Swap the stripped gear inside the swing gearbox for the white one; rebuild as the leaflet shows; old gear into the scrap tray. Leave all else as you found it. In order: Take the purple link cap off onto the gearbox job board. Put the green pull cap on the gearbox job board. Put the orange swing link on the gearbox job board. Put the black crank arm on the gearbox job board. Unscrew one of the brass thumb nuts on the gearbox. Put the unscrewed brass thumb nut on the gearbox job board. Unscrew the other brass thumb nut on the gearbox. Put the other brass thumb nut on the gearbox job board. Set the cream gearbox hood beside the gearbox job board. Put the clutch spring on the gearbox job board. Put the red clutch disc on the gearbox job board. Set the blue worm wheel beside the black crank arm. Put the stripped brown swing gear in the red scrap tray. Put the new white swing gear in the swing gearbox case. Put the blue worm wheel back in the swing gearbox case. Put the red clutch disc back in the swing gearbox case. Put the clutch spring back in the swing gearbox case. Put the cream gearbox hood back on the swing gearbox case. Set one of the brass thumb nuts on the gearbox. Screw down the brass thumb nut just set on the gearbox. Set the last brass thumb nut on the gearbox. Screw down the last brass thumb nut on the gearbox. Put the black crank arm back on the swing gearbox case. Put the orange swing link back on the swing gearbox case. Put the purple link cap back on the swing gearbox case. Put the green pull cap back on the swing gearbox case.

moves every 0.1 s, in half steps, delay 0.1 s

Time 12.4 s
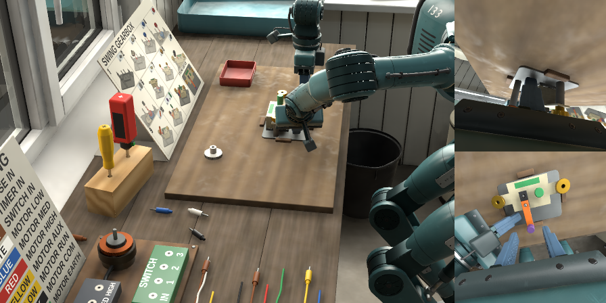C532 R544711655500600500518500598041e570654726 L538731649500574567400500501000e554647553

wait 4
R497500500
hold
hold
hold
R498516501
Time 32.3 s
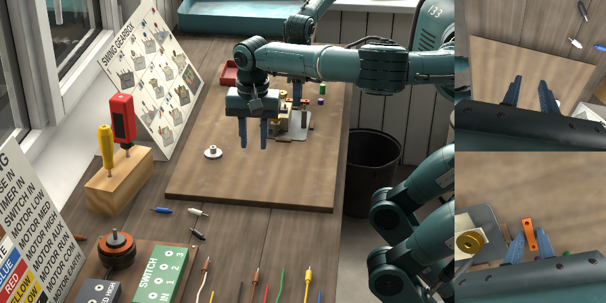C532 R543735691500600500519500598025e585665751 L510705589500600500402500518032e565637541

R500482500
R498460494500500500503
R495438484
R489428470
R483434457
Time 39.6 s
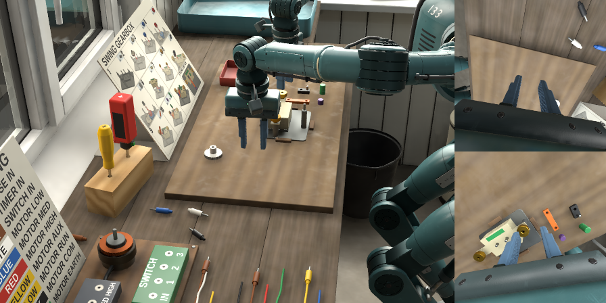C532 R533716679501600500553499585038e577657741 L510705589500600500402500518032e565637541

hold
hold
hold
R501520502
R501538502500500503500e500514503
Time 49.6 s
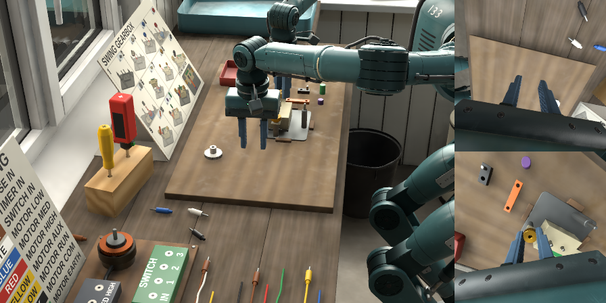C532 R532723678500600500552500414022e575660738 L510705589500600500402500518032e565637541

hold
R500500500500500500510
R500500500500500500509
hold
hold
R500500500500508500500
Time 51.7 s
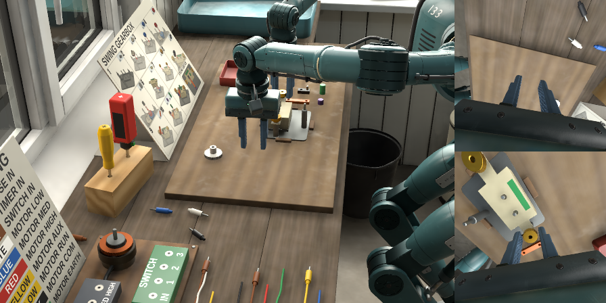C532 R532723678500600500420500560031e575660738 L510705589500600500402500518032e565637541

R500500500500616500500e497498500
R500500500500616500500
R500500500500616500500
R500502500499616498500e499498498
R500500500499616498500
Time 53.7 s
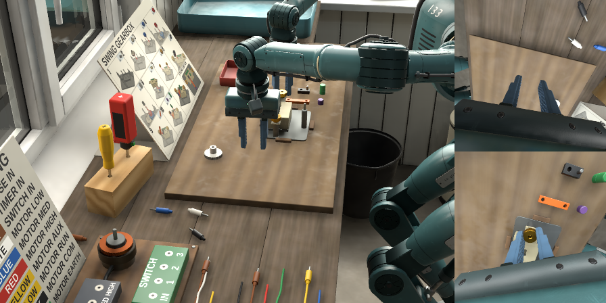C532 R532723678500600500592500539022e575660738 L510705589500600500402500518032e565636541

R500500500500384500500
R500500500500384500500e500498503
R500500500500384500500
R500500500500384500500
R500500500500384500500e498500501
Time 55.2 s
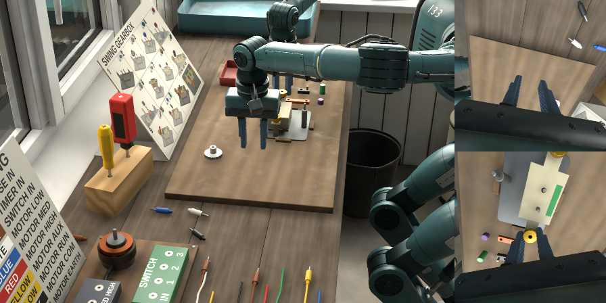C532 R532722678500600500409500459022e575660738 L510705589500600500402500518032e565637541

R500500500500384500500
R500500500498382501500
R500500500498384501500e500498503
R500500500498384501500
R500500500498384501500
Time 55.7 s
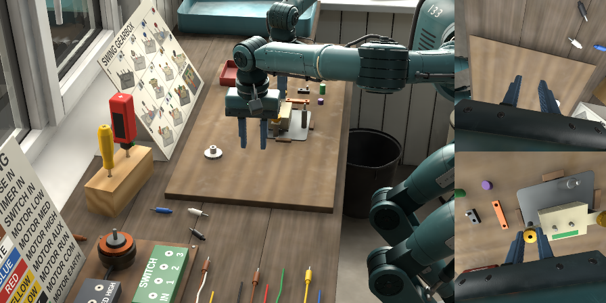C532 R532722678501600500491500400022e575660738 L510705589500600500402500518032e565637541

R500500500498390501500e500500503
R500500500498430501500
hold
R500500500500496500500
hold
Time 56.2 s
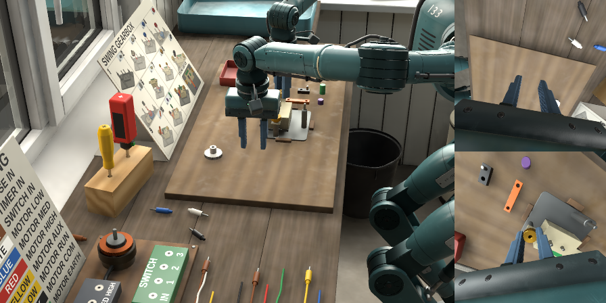C532 R532722678500600500552500414022e575660738 L510705589500600500402500518032e565637541

hold
R500500500500500500510
R500500500500500500509
hold
hold
R500500500500508500500
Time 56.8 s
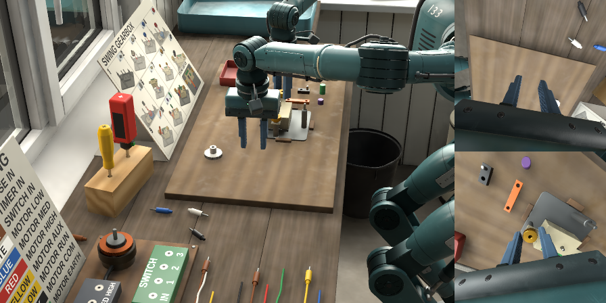C532 R532722678500600500552500414031e575660738 L510705589500600500402500518032e565637541

R500500500500546500500
R500500500500590500500
R500500500500612500500e498498501
R500500500500616500500
R500500500500616500500
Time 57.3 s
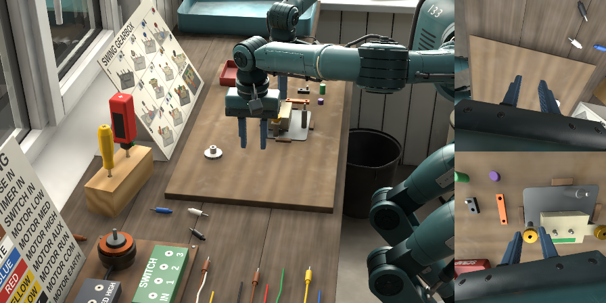C532 R532722678500600500490500400031e575660738 L510705589500600500402500518032e565637541

R500500500500616500500e500498503
R500500500500616500500
R500500500500616500500
R500500500499616498500e500498500 Le500502500
R500500500499616498500
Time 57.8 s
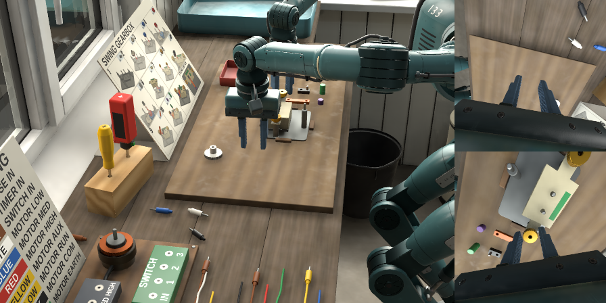C532 R532722678500600500408500460031e575660738 L510705589500600500402500518032e565636541

R500500500500616500500
R500500500502616499500e497500500
R500500500500616500500
R500500500500616500500e498498501
R500500500499616498500
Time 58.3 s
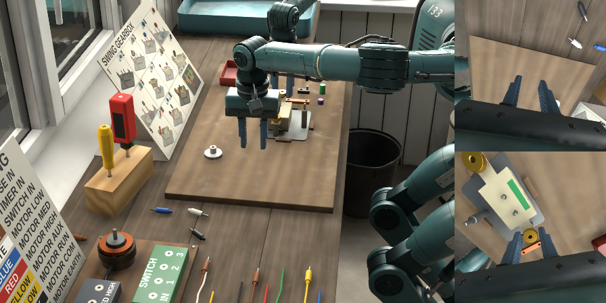C532 R532722678500600500420500560031e575660738 L510705589500600500402500518032e565637541

R500500500499616498500e497498500
R500500500500616500500
R500500500500618500500
R500500500500616500500e499498498
R500500500500616500500
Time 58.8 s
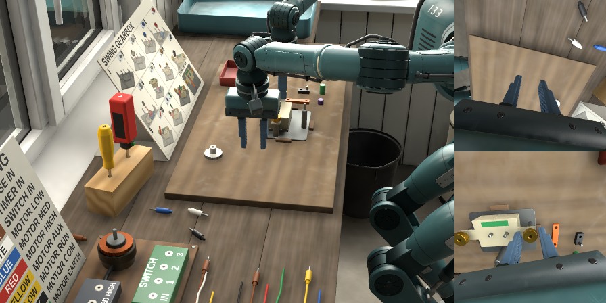C532 R532722678500600500513500599031e575660739 L510705589500600500402500518032e565637541

R500500500500616500500
R500502500499616498500e500498500 Le501500502
R500500500499616498500
R500498500500616500500
R500500500500616500500
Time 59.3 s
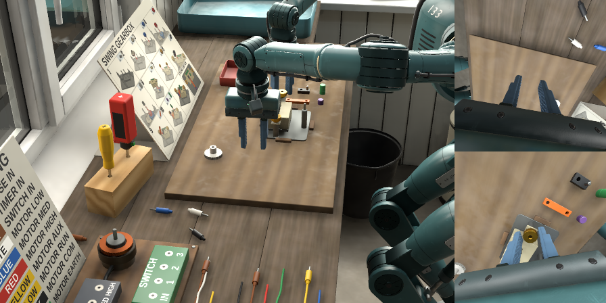C532 R532722677500600500593500537031e575660738 L510705589500600500402500518032e565636541

R500500500500608500469e498498501
R500500500500570500500 Le500506497
R500500500500528500500
hold
R500500500500492500500
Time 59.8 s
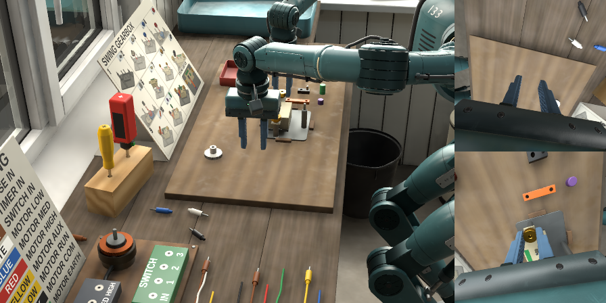C532 R532722678500600500597500475022e575660738 L510705589500600500402500518032e565637541

R500500500500452500500
R500500500500410500500e500496497
R500500500500388500500
R500500500500384500500
R500500500500384500500e500502500
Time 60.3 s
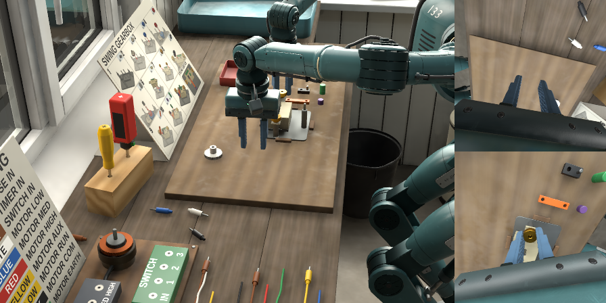C532 R532722678500600500592500539022e575659738 L510705589500600500402500518032e565637541

R500500500500384500500
R500500500500384500500e498498501
R500500500500384500500
R500500500498382501500e498498501
R500500500498382501500
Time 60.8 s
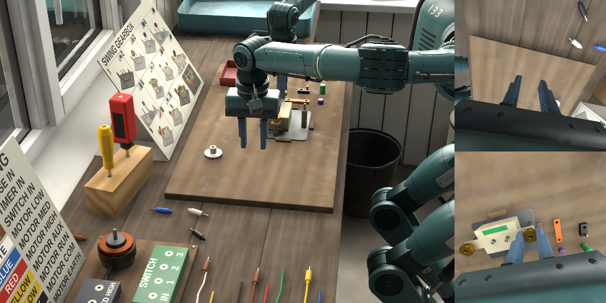C532 R532722678500600500512500599022e575660738 L510705589500600500402500518032e565637541

R500500500498384501500
R500500500498384501500e498500501
R500500500498384501500
R500500500500384500500
R500500500500384500500e498500501
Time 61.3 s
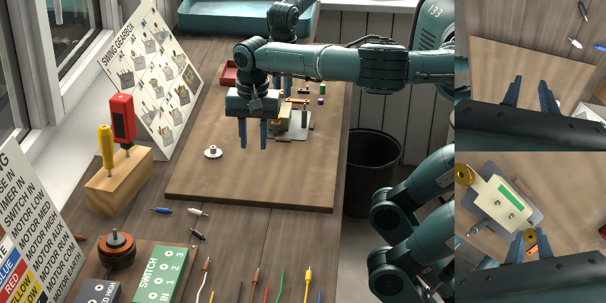C532 R532722678500600500426500567022e575660738 L510705589500600500402500518032e565637541

R500500500498384501500
R500500500498384501500e500498503
R500500500498384501500
R500500500500384500500
R500500500500384500500e498498501
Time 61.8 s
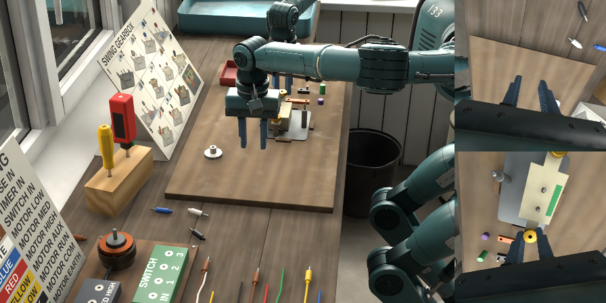C532 R532722678501600500409501459022e575660738 L510705589500600500402500518032e565637541

R500500500498384501500
R500500500498384501500
R500500500498384501500e498500501
R500500500498382501500
R500500500498382501500e500498503
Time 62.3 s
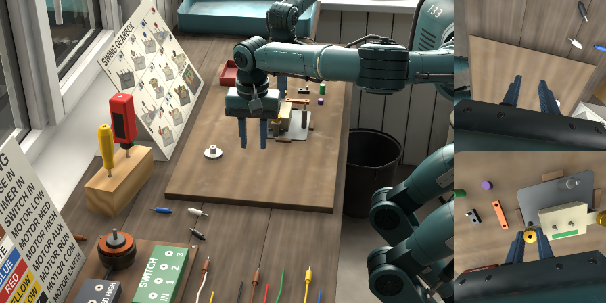C532 R532722678501600500491501400022e575660738 L510705589500600500402500518032e565637541

R500500500498392501500
R500500500498432501500
R500500500498472501500
hold
R500500500500500500500
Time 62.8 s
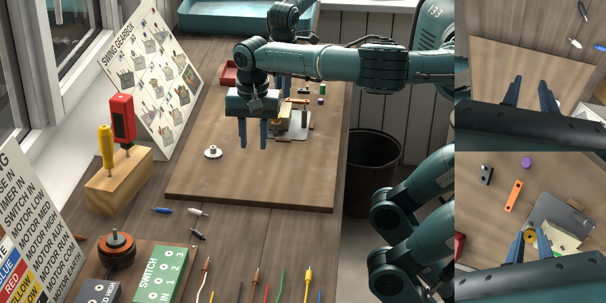C532 R532722678500600500552500414022e575660738 L510705589500600500402500518032e565637541

hold
R500500500500500500510
R500500500500500500509
hold
hold
R500500500500508500500
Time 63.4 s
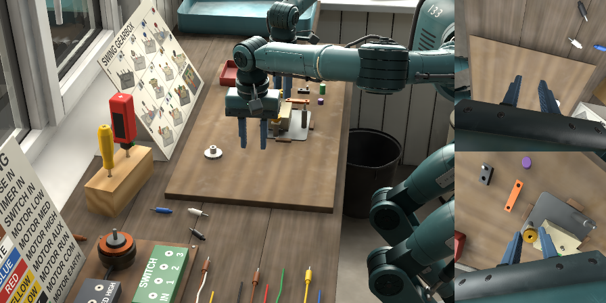C532 R532722678500600500552500414031e575660738 L510705589500600500402500518032e565637541

R500500500500548500500
R500500500500590500500e499496498
R500500500500612500500
R500500500500616500500
R500502500499616498500e500500503
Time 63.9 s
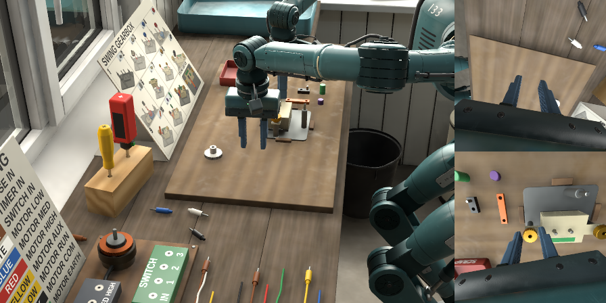C532 R532722678500600500490500400031e575660738 L510705589500600500402500518032e565636541

R500500500500616500500
R500498500500616500500
R500500500500616500500e498500501
R500502500500616500500
R500500500500616500500e497498500
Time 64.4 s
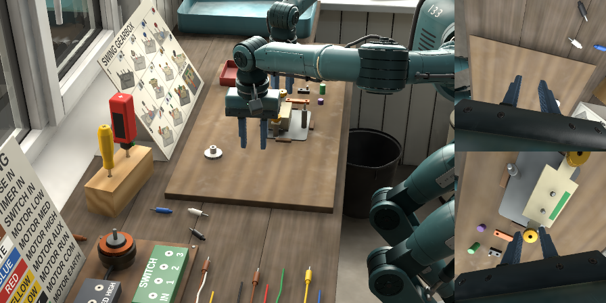C532 R532722678500600500413500450031e575660739 L510705589500600500402500518032e565637541

R502500499499616498500
R500500500499616498500e498498501
R500500500500616500500
R500500500500616500500
R500500500499616498500e499498498
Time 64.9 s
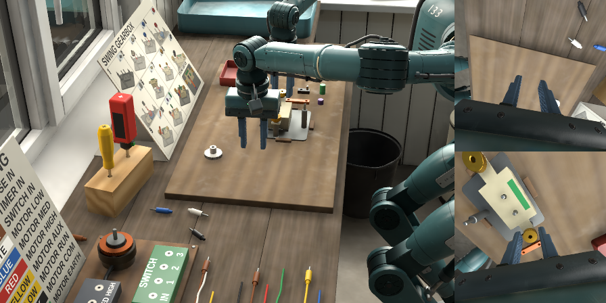C532 R532722678499600500420500560031e575660739 L510705589500600500402500518032e565637541

R500500500499616498500
R499500498500618500500
R500502500502616499500e499500498
R500500500500616500500
R500498500500616500500
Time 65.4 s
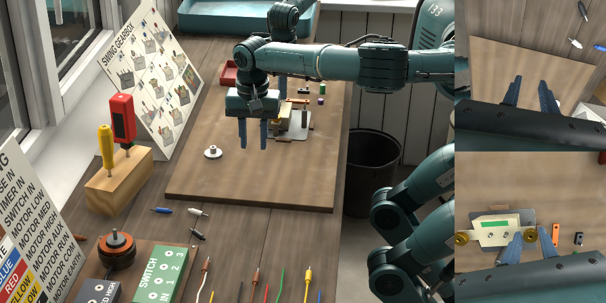C532 R532722678500600500513500599031e575660738 L510705589500600500402500518032e565636541

R500500500499616498500e500498503
R500500500500616500500
R500500500500618500500
R500500500500616500500e500498500 Le500502500
R500500500500616500500
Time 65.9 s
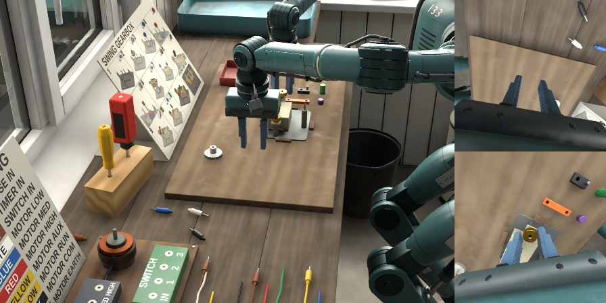C532 R532722677500600500588500547031e575660738 L510705589500600500402500518032e565637541

R500500500500608500469
R500500500500570500500
hold
hold
R500500500500492500500
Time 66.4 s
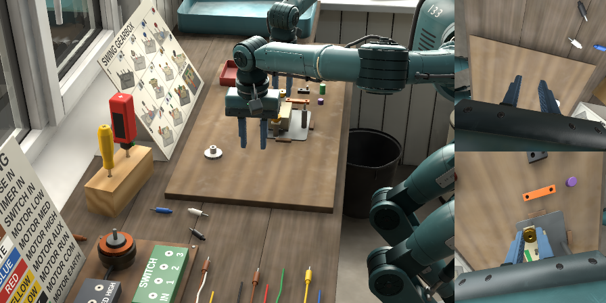C532 R532722678500600501597500476022e575660738 L510705589500600500402500518032e565637541

R500500500500452500500e498496501
R500500500500408500500
R500500500500386500500e500496503
R500500500500384500500
R500500500500382500500
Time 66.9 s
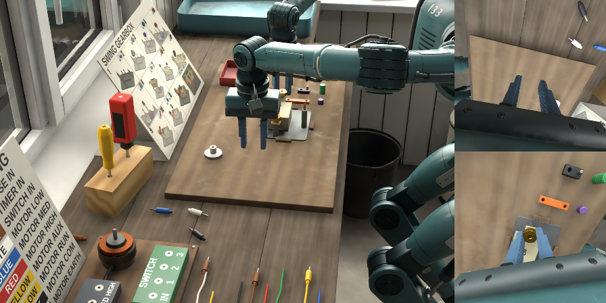C532 R532722678500600500592500540022e575660738 L510705589500600500402500518032e565637541

R500500500500382500500e500500503
R500500500500382500500
R500500500500382500500
R500500500500382500500e500498503
R500500500500382500500
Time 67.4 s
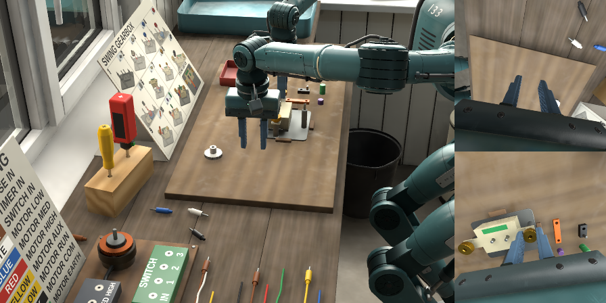C532 R532722678500600500509500600022e575660738 L510705589500600500402500518032e565637541

R500500500500382500500
R500500500500382500500e500500503
R500500500500382500500
R500500500500382500500
R500500500500382500500e500498503
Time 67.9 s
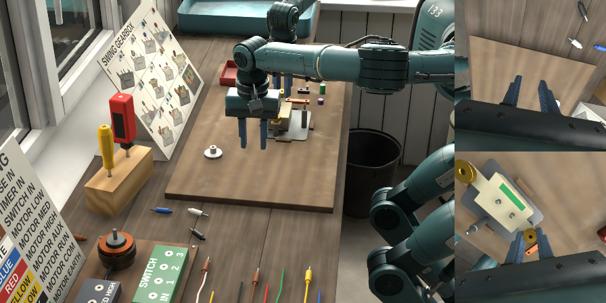C532 R532722678500600500417500556022e575660738 L510705589500600500402500518032e565637541

R500500500500380500500
R500500500500382500500
R500500500498382501500e500498503
R500500500498382501500
R500500500500382500500
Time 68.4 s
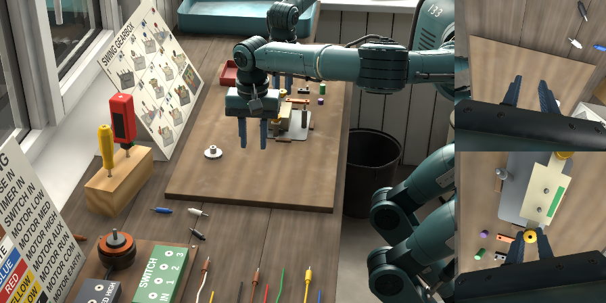C532 R532722678500600500412500453022e575660738 L510705589500600500402500518032e565637541

R500500500500382500500e498500501
R500500500498380501500
R500500500500382500500
R500498500500390500500e499498498
R500494500500430500500
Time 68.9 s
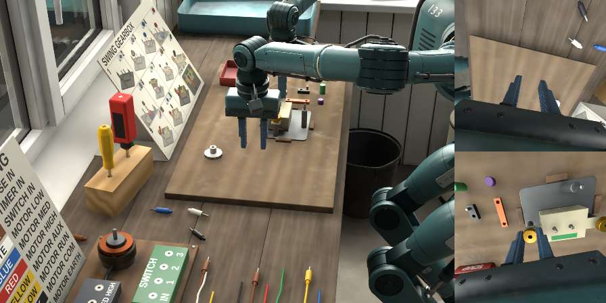C532 R532722678500600500498500400022e575660738 L510705589500600500402500518032e565637541

R500488500
R500492500500496500500
R500496500
hold
hold
R500486500
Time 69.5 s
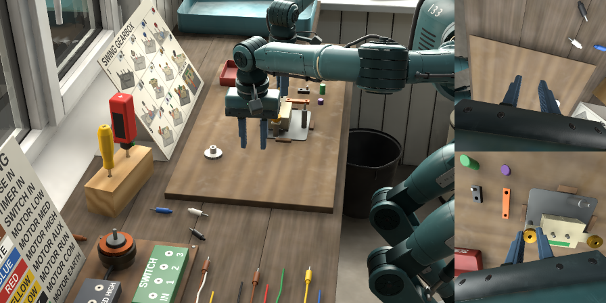C532 R532721678500600500520500402022e575659738 L510705589500600500402500518032e565637541

R498474501500504500500
R496470508500524500500
R493476516500548500500
R489496527500568500500e509492514
R485518535500578500500e510500515
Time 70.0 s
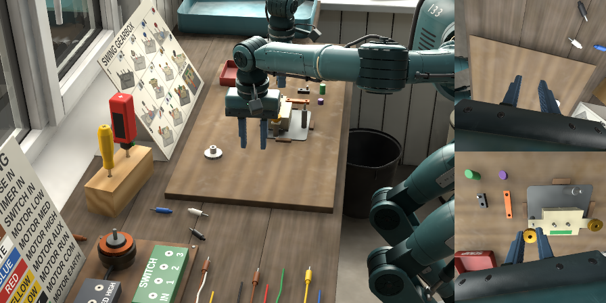C532 R531715680500600500496500400022e576657739 L510705589500600500402500518032e565637541

R483532540500584500500
R483534542500586500500
R485536541500586500500
R485540538500586500500
R486546530500586500500e508520509
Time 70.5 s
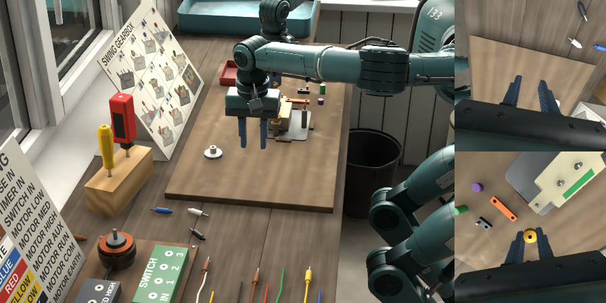C532 R526724691500600500428500431022e578660744 L510705589500600500402500518032e565638541

R488546523500582500500e501520502
R495538512500552500500e500512500
R499530506500520500500
R500516500
R500512500
